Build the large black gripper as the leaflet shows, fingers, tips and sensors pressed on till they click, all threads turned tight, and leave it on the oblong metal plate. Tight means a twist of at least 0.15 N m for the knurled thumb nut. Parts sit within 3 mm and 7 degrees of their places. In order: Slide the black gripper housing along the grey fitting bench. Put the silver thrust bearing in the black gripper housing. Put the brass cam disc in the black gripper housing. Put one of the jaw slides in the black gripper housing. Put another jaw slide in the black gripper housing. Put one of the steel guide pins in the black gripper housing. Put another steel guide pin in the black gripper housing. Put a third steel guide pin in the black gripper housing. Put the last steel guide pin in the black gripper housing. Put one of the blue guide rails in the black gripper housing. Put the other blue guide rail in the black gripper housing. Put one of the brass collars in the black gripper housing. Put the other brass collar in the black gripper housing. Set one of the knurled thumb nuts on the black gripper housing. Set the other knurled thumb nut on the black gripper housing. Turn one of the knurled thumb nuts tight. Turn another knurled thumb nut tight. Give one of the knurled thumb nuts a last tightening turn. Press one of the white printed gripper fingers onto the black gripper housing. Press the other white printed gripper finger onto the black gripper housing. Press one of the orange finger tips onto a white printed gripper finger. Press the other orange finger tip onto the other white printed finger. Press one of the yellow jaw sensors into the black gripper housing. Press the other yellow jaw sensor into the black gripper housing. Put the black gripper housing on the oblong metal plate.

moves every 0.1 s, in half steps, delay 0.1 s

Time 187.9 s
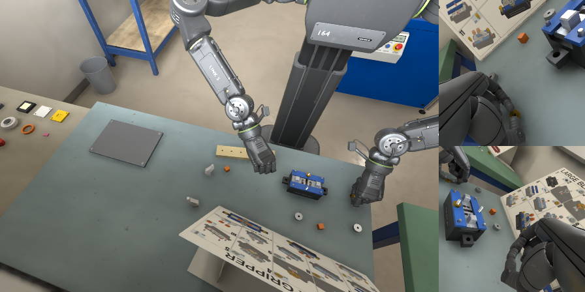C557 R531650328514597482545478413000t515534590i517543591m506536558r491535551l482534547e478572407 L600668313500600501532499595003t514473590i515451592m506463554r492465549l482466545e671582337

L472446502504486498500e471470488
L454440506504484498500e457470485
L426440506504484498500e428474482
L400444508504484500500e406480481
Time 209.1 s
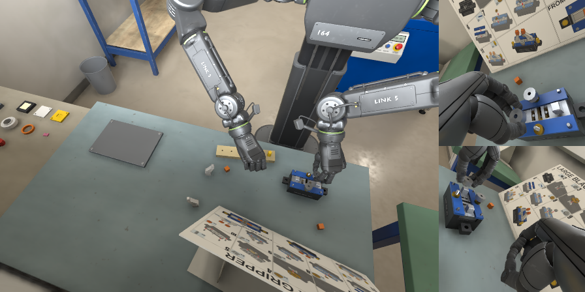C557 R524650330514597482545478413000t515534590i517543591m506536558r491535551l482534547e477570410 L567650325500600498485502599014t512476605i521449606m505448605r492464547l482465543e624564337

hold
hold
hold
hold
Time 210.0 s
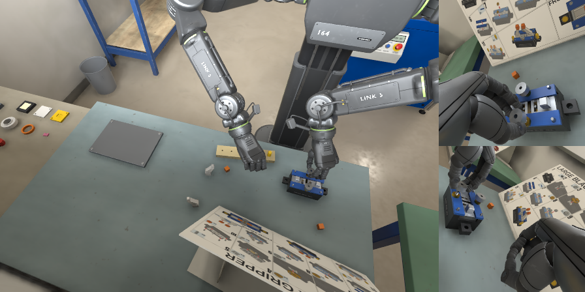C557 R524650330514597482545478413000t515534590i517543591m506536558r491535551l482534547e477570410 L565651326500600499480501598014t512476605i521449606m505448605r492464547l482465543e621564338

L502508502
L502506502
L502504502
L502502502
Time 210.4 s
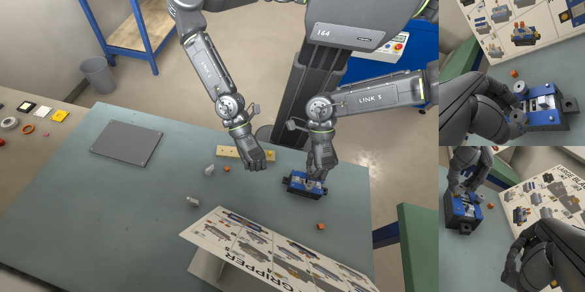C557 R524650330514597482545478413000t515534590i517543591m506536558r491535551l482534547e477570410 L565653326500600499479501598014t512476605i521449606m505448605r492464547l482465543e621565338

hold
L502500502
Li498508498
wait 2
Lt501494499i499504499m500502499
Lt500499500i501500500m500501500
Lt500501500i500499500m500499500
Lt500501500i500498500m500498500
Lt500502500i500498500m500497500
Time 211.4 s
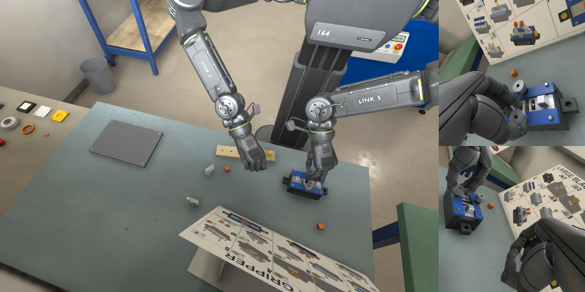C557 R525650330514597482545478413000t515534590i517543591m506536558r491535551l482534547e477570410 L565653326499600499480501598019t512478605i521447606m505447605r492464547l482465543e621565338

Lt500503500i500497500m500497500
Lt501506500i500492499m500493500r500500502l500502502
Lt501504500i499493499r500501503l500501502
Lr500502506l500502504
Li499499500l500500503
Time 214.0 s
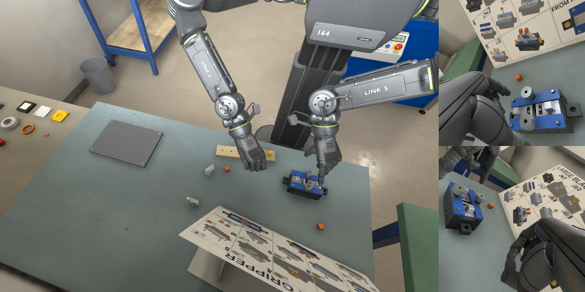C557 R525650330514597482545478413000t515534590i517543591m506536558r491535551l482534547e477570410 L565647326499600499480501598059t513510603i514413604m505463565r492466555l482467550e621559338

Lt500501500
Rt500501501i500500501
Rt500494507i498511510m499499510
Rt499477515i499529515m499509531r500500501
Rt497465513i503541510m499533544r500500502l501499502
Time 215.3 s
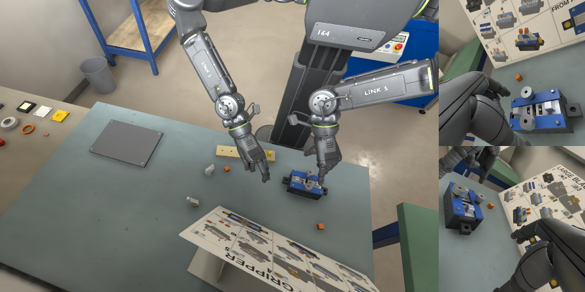C557 R525650330514597482545478413080t513490603i520588605m505590605r492534555l482533550e477570410 L565647326499600499480501598059t513511603i513414605m505463563r492466555l482467550e621559338

R522494498502474504500t500515501i500490501m500488500 L515500491496510522500t500494501
R532490495502462504500t500511501i500489500m500489500e545434432 L525502484495518535500t500494501e580512476
R538490495504458506500t500506500m500489500e547446436 L533504481497522540500i500498499e608528469
R542492497506454506500t500502499i500493499m500488500e544464442 L534508479497522542500e622548474
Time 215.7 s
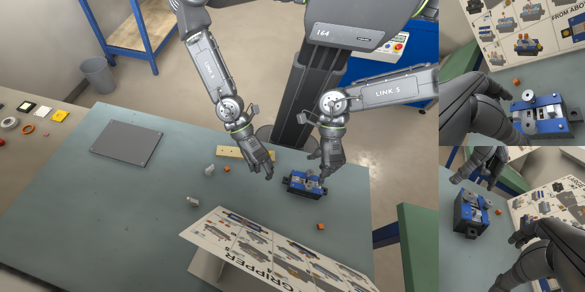C557 R529649329515598485560479423059t513504606i520576606m505577605r492534555l482533550e483561401 L568648324484599497488501599049t513504605i513422607m505463563r492466555l482467550e632561335

R548494498507454508500t500502498i500489500m500488500e544476444 L534512477497522544500t500499500e633566481
R552496500505454508500t500507499i500488500m500488500e544486446 L532518477499522544500t500499500i500498499e638582493
R558498499505454508500t500510500i500490500m500495500 L532522477499522544500t500493501i500503500m500500498r500500498l500500498e641596507
R564498497504454506500t500511500m500495500 L530524480501522544500t500501500i500495499m501500500r499500500l500499500e628588518
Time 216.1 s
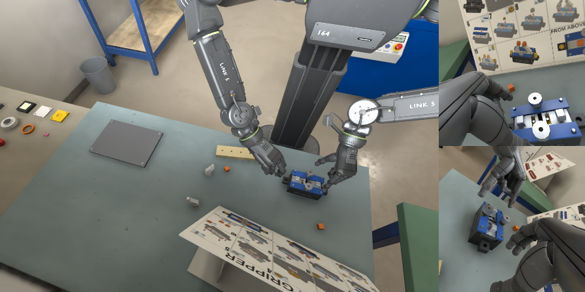C557 R537649329514599493580485441041t513510605i520563605m505563606r492534555l482533550e490557393 L572650320459591500501500600045t513501605i513424607m505463562r492466555l482467550e655573333

R566496495502454506500t500502500i500498500m500497499e550500448 L529526482501522544500t500497500i500496499m500500499l500500499
R566496495502454506500t500505499i500496499m500494499r500500498l500500498e547506454 L523526486503522544500t500494500i500501500m500500498r500500498l500500499
R564496497502454506500t500503500i500499500m500499500r500500501l500500499e545514456 L517526491503522544500t500489501i500508501m500500497l500500498
R562498497501454508500t500503500i500499500m500499500r500500501e543516460 L511524493507522542500t500505499i500497499m500500501r500500501l500500501
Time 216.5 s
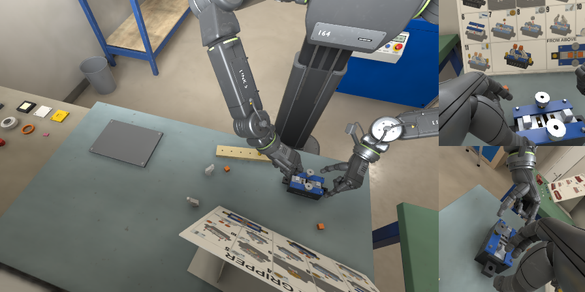C557 R548648328511599498593489465030t513516604i520559605m505559605r492534555l482533549e498557385 L575654318438578508513500599038t513495606i513425607m505463560r492466553l482467548e671585338

R560498497501454508500t501507499i500497500m500498499r500500499l500500499e543520462 L510522495509524541500t500508499r500500502e560578543
R554498498500454506500t500501500i500501500m500501500r500500499l500500501e541522465 L508522497509524541500e556594554
R548498498500454506500r500501500e540526469 L508520497511522541500m500500501e547608564
R542498499498454506500r500500501e536528471 L510516497509516533500e532590556
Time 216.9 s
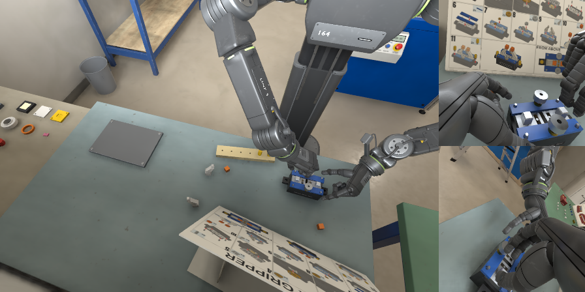C557 R557648327507600501599493492027t513519604i520560605m505559605r492534555l482533550e505561379 L575657317424561522527499596049t513502605i513419606m505464562r492466555l482467550e680599346

R536498499498456506500e534528475 L508510497
R530498500498456506500e532532477
R524498500496454506500e529532482
R520498502496454506500e530534480 L498498502500500502500
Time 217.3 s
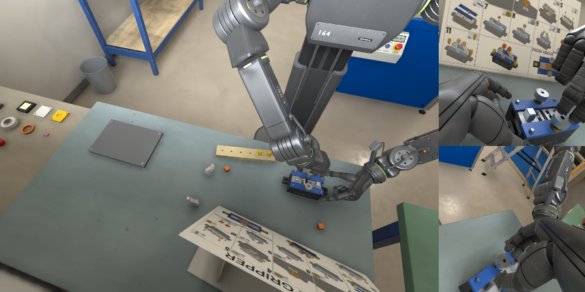C557 R563648327503600501598497518029t513518604i520561605m505560605r492534556l482533550e511565375 L576658317420554526531500595049t513503605i513419606m505464562r492466555l482467550e683605350

R518500503496454506500e533530481
R514500503498464506500e525526488
Re517520491
R502498502
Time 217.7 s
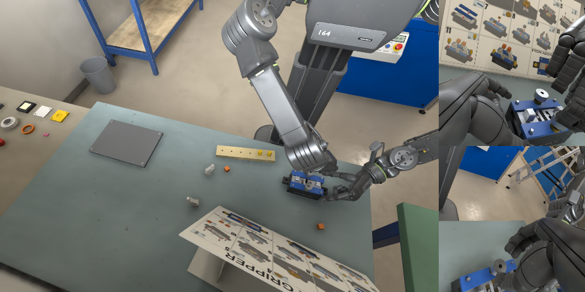C557 R565648327500600500592500540029t513518604i520561605m505560605r492534556l482533550e515569372 L576658317419553526531500595049t513503605i513419606m505464562r492466555l482467550e683606350

hold
hold
L500500502
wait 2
L498500502
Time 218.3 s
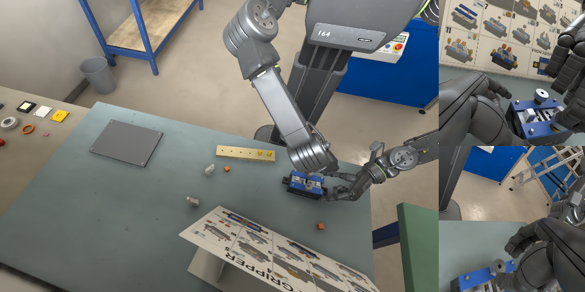C557 R565648327500600500592500540029t513518604i520561605m505560605r492534556l482533550e515570372 L576658317419553526531500595049t513503605i513419606m505464562r492466555l482467550e683606350

R496500504
hold
hold
hold
R500498502 L498500504
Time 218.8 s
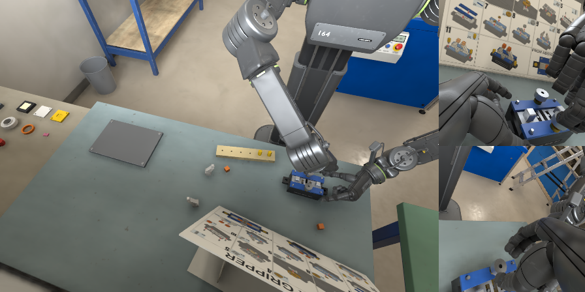C557 R565648327500600500592500540029t513518604i520561605m505560605r492534556l482533550e514570372 L576658317419553526531500595049t513503605i513419606m505464562r492466555l482467550e683606350

L489512507
L481524510t500499500i500501500
L477526510t500494501i500505501
L479520510t500499500i500501500
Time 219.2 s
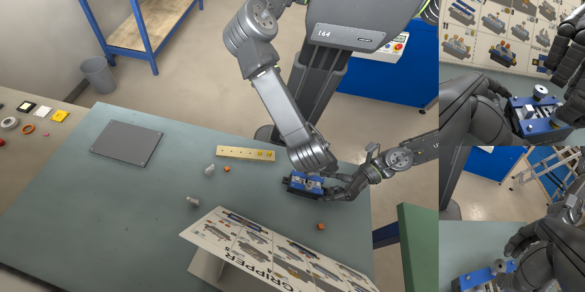C557 R565648327500600500592500540029t513518604i520561605m505560605r492534556l482533550e515570372 L573661318419553527531500595047t513502605i513420606m505464562r492466555l482467550e681609351

L487510507t500494501i500505501
Lt500487501i500512501m500500498r500500498l501500498
Lt501481500i501518500m500500497r500500498
Lt501482499i501518499r500500498
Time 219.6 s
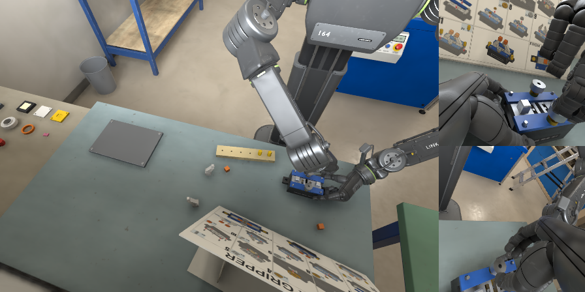C557 R565648327500600500592500540029t513518604i520561605m505560605r492534556l482533550e515570372 L572663318419553526531500595036t513494606i513427607m505464560r492466554l482467549e679611351

Lt502469495i503531495m500500497r500500498l500500498
Lt502463492i503537492m500500497r500500498
Lt502462490i503537491r500500498l500500498
Li502538490m500500497r500500498l501499498
Li503538490r500500498
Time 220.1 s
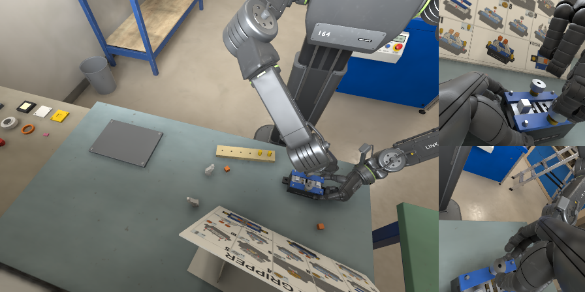C557 R565648327500600500592500540029t513518604i520561605m505560605r492534556l482533550e515570372 L572663319419553526531500595034t513492606i514428607m505464557r492466551l482467546e679611351

Lt503463490m500500498r500500498l500500498
hold
Lm500499498r500499498l500500498
hold
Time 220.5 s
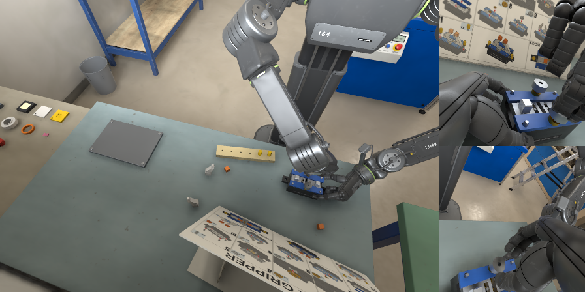C557 R565648327500600500592500540029t513518604i520561605m505560605r492534556l482533550e515570372 L572663319419553526531499595034t513492605i518429607m505463554r492466549l482467544e679611351

hold
L498494502
Lt504462491r499499499l500499500
hold
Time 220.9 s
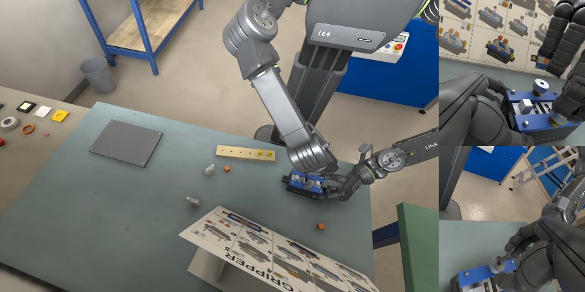C557 R565648327500600500592500540029t513518604i520561605m505560605r492534556l482533550e515570372 L572663318419553526531499595034t512492605i518429607m505462553r492465548l482466543e679610351

Lt506463491i498536490
Lt506467493i497532493r500499499
Lt506470494i498529494
Lt506464491i503535491
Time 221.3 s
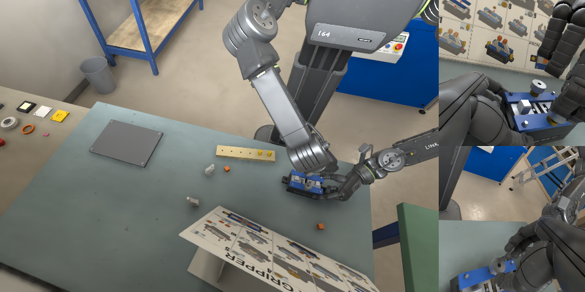C557 R565648327500600500592500540029t513518604i520561605m505560605r492534556l482533550e515570372 L572663319420553527531500595035t513493605i512429606m505462553r491464547l482465543e679610351

R498502504 Lt506462490i504536491
R496508506498504498500
R496516506498506498500e488518505
R496522506e492524505
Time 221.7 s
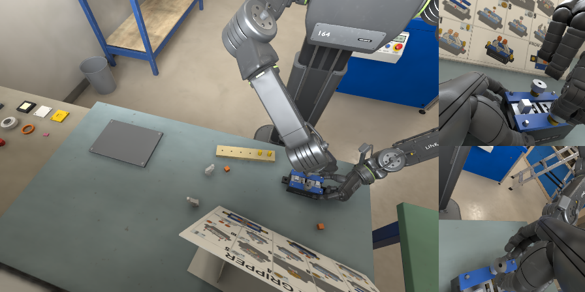C557 R565650327500600500592500539029t513518604i520561605m505560605r492534556l482533550e513570373 L572663319419553526531500595034t514493605i515429607m505462553r491464547l482465543e679610351

R498522504e500526500 Lt504463491
R498518504e502520500 Lt504465492i501533492
Re504514498 Lt504469494i500529494
Lt505473496i501526496
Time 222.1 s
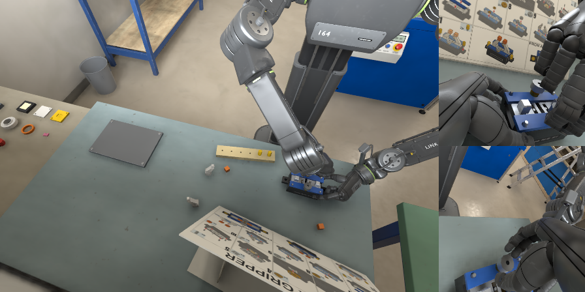C557 R565653327500600500593500538029t513518604i520561605m505560605r492534556l482533550e513574373 L572663319419553527531500595034t513493605i512428606m505462553r491464547l482465543e679610351

Lt505475497i502523497
R500500502 Lt505477497i502521498
Rt500505500i500495500m500496500 Lt505465492i503533493
Lt505462490i504536491
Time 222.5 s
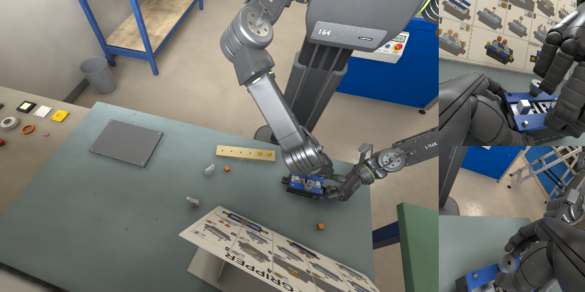C557 R565653327500600500593500538028t513519604i520560605m505559605r492534556l482533550e513574373 L572663319419553526531500595035t514493605i512429606m505462553r491464547l482465543e679610351

R500498504t500505500i500495500m500495500 Lt505459488i505538489
Rt500504500i500495500m500495500
Rt500509498i500496499m500496499r500500499l500500499
Rt502522492i499490497m500491496r500500498l501500498 Lt504463489i500538489
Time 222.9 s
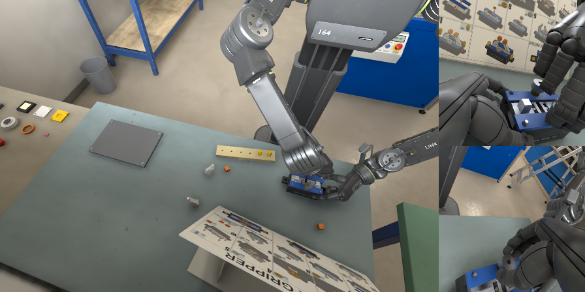C557 R565653327500600500593500538017t513524605i520554605m505554605r492534555l482533550e513574373 L572663318419553526531500595034t514491605i517428607m505462553r491464547l482465543e679610351

Rt503529487i498487495m499488494r500500497 Lt504470493i498531493
Rt503526489i498489496l501500498 Lt504479497i500521497
Rt502526489i498488496m499487495r500500498l501500498 Lt504485499i502512499
Rt502524490m500488495r500500498 Lt504489500i502507500
Rt502522491i499489496m501490496r500500498l500500498 Lt503493500i501504500
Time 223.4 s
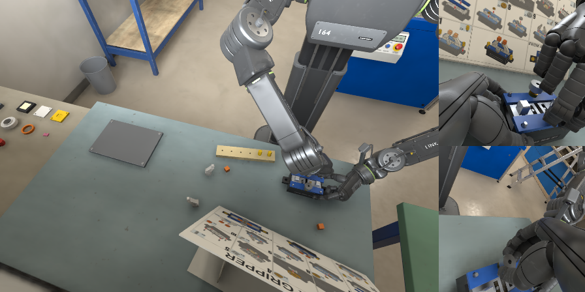C557 R565653327500600500593500538013t513527604i520553605m504553605r492534552l483533547e513574373 L572663319419553526531500595036t513494605i512428606m505462553r491464547l482465543e679610351

Rt502519493i499491497m501492497r500500498l500500498 Lt503488500i501507500
Rt501515495i499493498m501493498r500500498 Lt504477497i502519498m500500501r500500501l500500501
Rt500513496i498495499m500494498r500500498l500500498 Lt505463492i504533493
Rt500511497m500495498r500501498l500501498 Lt505458489i505538490
Rt500509498i499496499m500496498 Lt505458487i505539488m500500499
Rt500508498i499497499m500497498 Lt504461489i503537489r500500499l500500499
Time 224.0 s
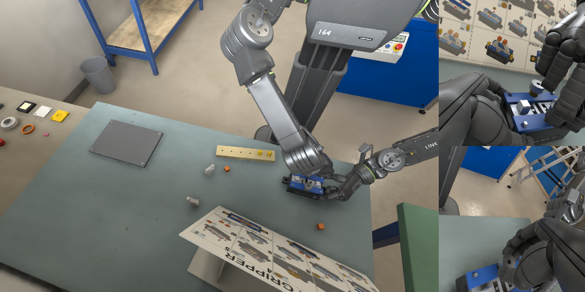C557 R565653327500600500593500538015t513526604i520553605m505554605r492534549l482533544e513574373 L572663318419553526531500595034t513492605i515428606m505462554r492464548l482465544e679610351

Rt500507498r500501499l500501500 Lt504464491i501535491
R500496504m500497499 Lt504471494i503527494
Rt500509498i500496499m500495499 Lt503479497i501519497
Rt501513496i500494498m500494498r499501499 Lt503485499i501513499
Rt501515495m500493497 Lt502489499i500509499
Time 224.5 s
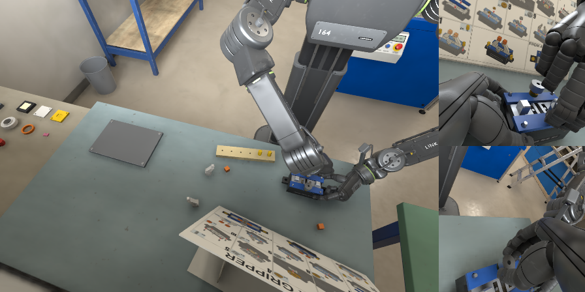C557 R565653327500600500593500538015t513525604i520553605m505554605r492536547l482535543e513574373 L572663319419553526531500595036t513494605i512428605m505463553r492464547l481465543e679610351

Ri499493498l500501499 Lt502492500i500506500
Rt501513497i499494499 Lt502490500i501508500m500500501
Ri499495499m499494498e491524507 Lt502484499i501513500
Rt501512497e483548511 Lt503477497i502520498
Rt500510497i499496499m500495499e479566516 Lt503467493i503529494
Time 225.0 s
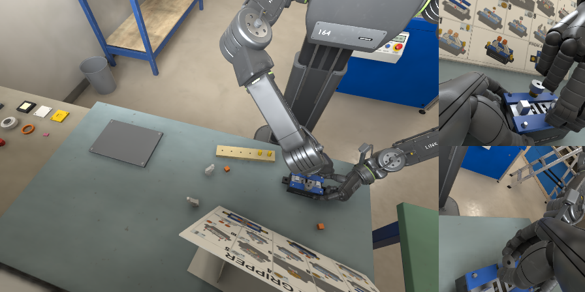C557 R565653327500600500593500538015t513525605i520553605m505553605r491536547l482536542e512577374 L572663319419553526531500595036t513494605i512429606m505463554r492464547l481465543e679610351

Rt500507498i499497499m500497499e483570517 Lt504465492i504531493m500500499
Rt500506498i499498499r500500501l500499501e488576521 Lt503467493i503529494
Rt500505499m500498499r500499502l501499502e495574518 Lt503471494i502526495
Rt500504499i500499500r500499503l501499503e502576520 Lt503475496i502523497
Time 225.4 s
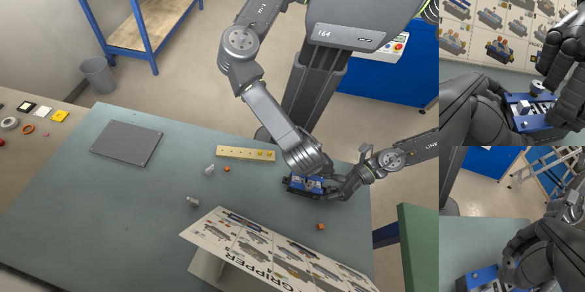C557 R565653327500600500592500538016t513524605i520553605m505554605r491535548l482535543e509589377 L572663319420553526531500595035t513493605i512429606m505463553r492464547l481465543e679610351

R498498504500522500500r500499503l501499503e490572529 Lt502479497i502518498
R498500504500558502500t500505499 Lt502485499i501513499
R498498502500592502500 Lt502489499i501509499
R498498502498610500500t501504499r500500501 Lt501492500i500506500
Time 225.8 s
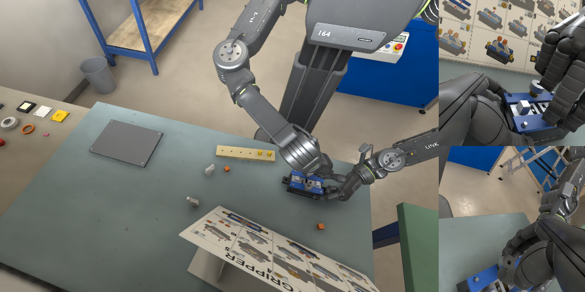C557 R565653327499600500599501512016t512525605i520554606m505555606r491535551l482534546e504597384 L572663319419553526531500595036t513494605i512428605m505463553r492464547l481465543e679610351

R498498504498604498500t501502499m500498499r500500501l500500501e444498549 Lt502487499i501510499
R500498504498580496500r500500502 Lt502486499i501513499
R500498504500558496500 Lt502480498i502519498
R500498504500544498500t502506499i499496499m500495499
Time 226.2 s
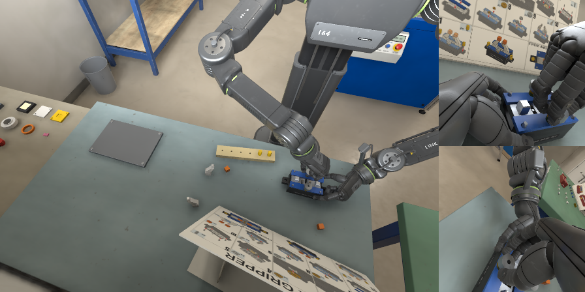C557 R564653327499600500592501462017t512525604i520554606m505555605r491534553l482534547e496597390 L571663319419553526531500595035t513493605i512428605m505463553r492464547l481465543e679610351

R502498504500540498500t502510498i499494498m500493498r500500498l500500499 Lt501480498
R510496503498536498500t503513497i499493498m500492497l500500498e506558526 Lt501482498i501517499
R510496503498540498500t502511497e544642553 Lt501483498i501516499
R504496502498546500500t502509498i499496499m500495498r500500498l501501498e594700575 Li501515499
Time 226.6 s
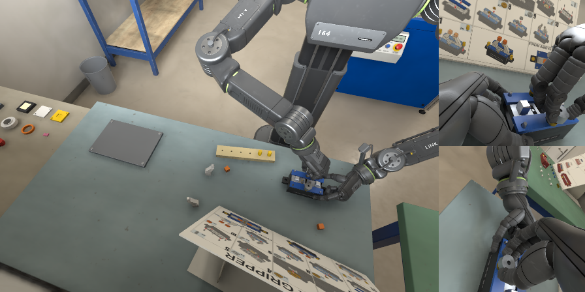C557 R566653327500600500582500443015t512524605i520551605m506553605r491534551l482534546e496605395 L572663318420553526531500595036t512494604i512429605m505463553r492464547l481465543e679610351

R494498500498556500500t503508498i499500500m500498499r500500498e635702582
R488502503500560500500t503507498i500501500r500501498e654666574 Lt503483499i502513499
R488506505502552500500t503506499i500501500m500500499r500501500l500500501e635612556 Lt503484499
R490506505502534502500t501505499r500500502l500499502e589560531 Lt503483499i502514499
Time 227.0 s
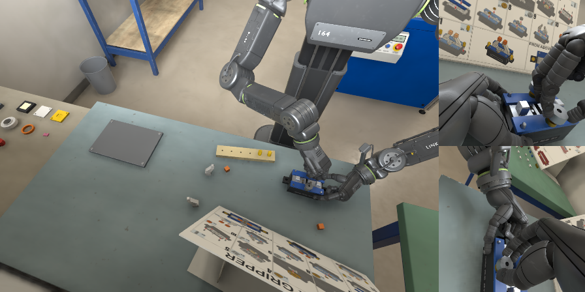C557 R565652327501600499560499420016t513524605i520553605m506553605r492535549l482535544e518634407 L572663318420553526531500595036t512494604i512428605m505463553r492464547l481465543e679610351

Rm500499500 Lt502482499i501515499
Rt500506499i499497499m499497500 Li501516498
Rt500508498i499495499m499496499 Lt501481498
R498502502r500500499l500500499 Lt502479497i502519498
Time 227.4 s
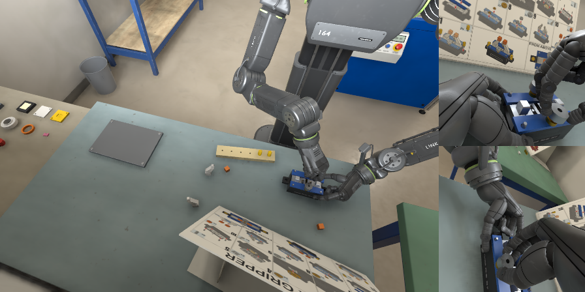C557 R564653327500600500554500416016t514526605i520554606m505554605r492535551l482534546e523638409 L572663319419553526531500595035t513493605i512428605m505463553r492464547l481465543e679610351

Rt500506499i499496499m500497499r500501498
Rt500504499 L500498502t501481498i502517499
Rt500503499i499497499m500498499r500500499 Lt501483499i502515499
Rt500502500i500499500m500499500r500499501 Lt501485499i502514499
Rt500501500i500501500m500501500 Lt501484499i501515499
Rt500499500i500501500 Lt501481498i501517498
Rt500498500i500502500m500502500 Lt501479497i502520498
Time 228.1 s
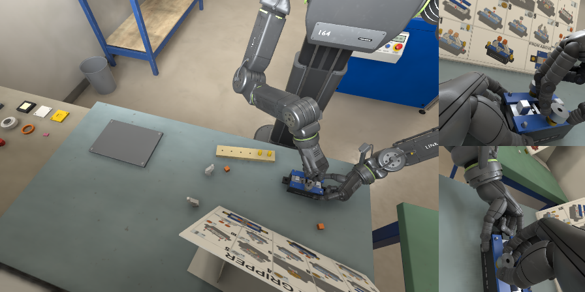C557 R564653327500600500554500416018t514525605i520556606m505554605r492534550l482534545e523638409 L572663319419553526531500595035t513493605i512428605m505463553r492464547l481465543e679610351

Rt500497500i500502500m500503500 Lt501478497
Rt500495500i500504500m500505500l500500501 Lt501479497i502519498
Rt500495500i500504500m500505500r500500502l500499502 Lt501480498i502518498
Rt499496500r500499502l500499503 Lt501481498i501517498
Rr500499503l501500503 Lt500482498
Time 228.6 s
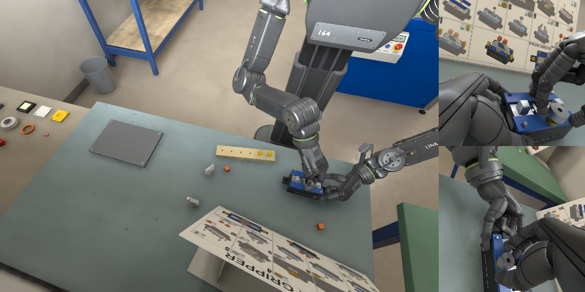C557 R564653327500600500555500416028t514519605i520560606m505560605r492534551l482533547e523638409 L572663319420553526531500595035t513493605i513428605m505463553r492464547l481465543e679610351

Lt500483498i501516499
Rr500500502 Lt501484498i502515499
Rl500500501 Li502514499
R500492502500494500500r500500501 Li502515499
R500484502500486500500r500500501e479484488 Li501515499
R500474502500478500500e464474479
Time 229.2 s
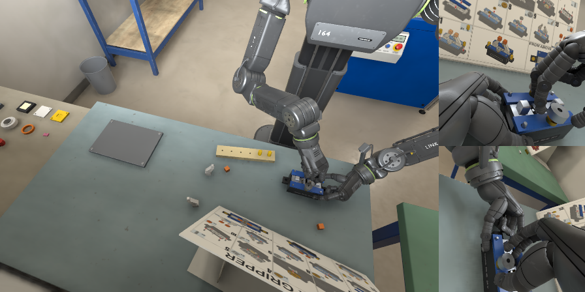C557 R564653327500600500556500417030t513518605i520561606m505561605r492533555l482533550e522637408 L572663319419553526531500595036t513493604i513428605m505463553r492464547l481465543e679610351

R498464502500470500500e454464472
R498446502500466498500e443448460
R498424502500462498500e434428451
R500412502500460498500e433416445
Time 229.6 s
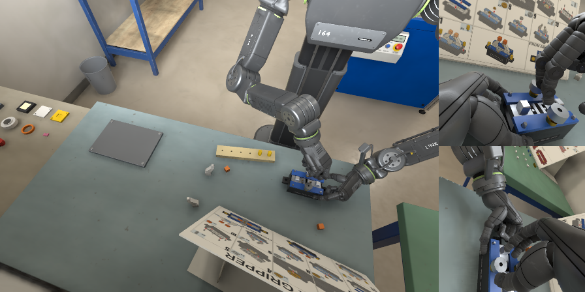C557 R565646327500600499569500428030t513518605i520561606m505561605r492533555l482533550e513629402 L572663319419553526531500595036t513494604i512428605m505463553r492464547l481465543e679610351

R498410504500460500500e442412446
R498432504502470500500e461432461 Lt500485499i501514499
R498460504502482500500e480460477
Re493484491
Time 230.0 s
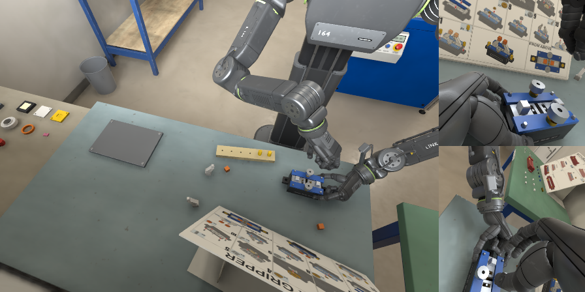C557 R564633327499600499583500444030t513518605i520561606m505561605r492533555l482533550e506617395 L572663319419553526531500595036t513494604i512428605m505463553r492464547l481465543e679610351

Lt500484499
R500498502
Lt501483499i502515499
Lt501482499i502516499
R504498504498496498500 Lt501481498i502517498
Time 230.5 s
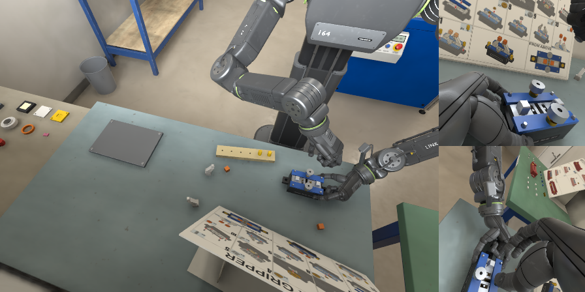C557 R564632327500600500584500445030t513518605i520561606m505561605r492533555l482533550e506617395 L572663319419553526531500595036t513493605i513428605m505463553r492464547l481465543e679610351

R514494505496490494500e500498498 Lt501479497i502519498
R527490506491480491500e500494496 Lt501478497i502521498
R539486507487470485500e500492494 Li502520498
R553480510482462479500e499490492 Lt500480498i501519498
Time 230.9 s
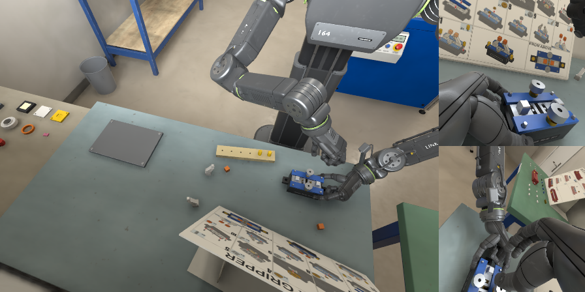C557 R568631327504600496589494454030t513518605i520561606m505561605r492533555l482533550e505616394 L572663319419553526531500595035t513493605i513428606m505463553r492464547l481465543e679610351

R563474513478454474500e499490490
R573466514471450466500e499488488
R579456514467448458500e499486488
R583446511460450451500e499484488
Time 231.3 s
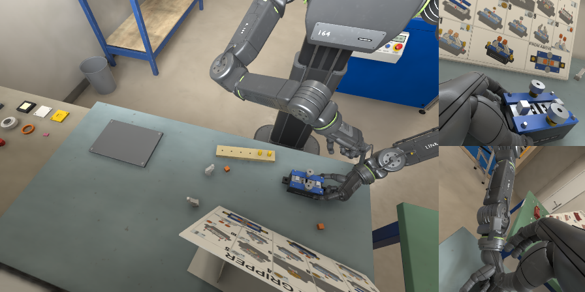C557 R581626329525596485595473483030t513518605i520561606m505561605r492533555l482533550e505614393 L572663319419553526531500595035t512493605i512428605m505463553r492464547l481465543e679610351

R583436508456456445500e499482486
R578426500451466442500e499480486
R569420487449480440500e499478484
R556420472447496440500e499478484
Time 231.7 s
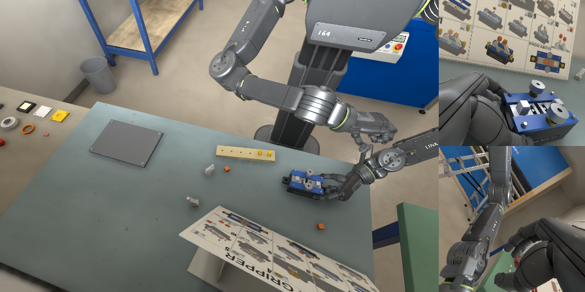C557 R595613329558576471582444515030t513518605i520561606m505561605r492533555l482533550e505610390 L572663319419553526531500595035t512493605i512428605m505463553r492464547l481465543e679610351

R540426451449514444500e501478484
R521438430452532454500e501476484
R499460410459550467500e499472484
R476492394469564486500e497472486
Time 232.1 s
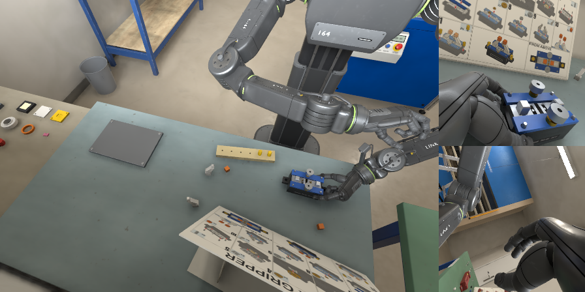C557 R601601317570546445566428524030t513518605i520561606m505561605r492533555l482533550e504605387 L572663319419553526531500595035t512493605i512428605m505463553r492464547l481465543e679610351

R451530386479574510500e499474486
R431572389491578535500e499472486
R412610405505576558500e497468486
R398640432520566579500e497466486
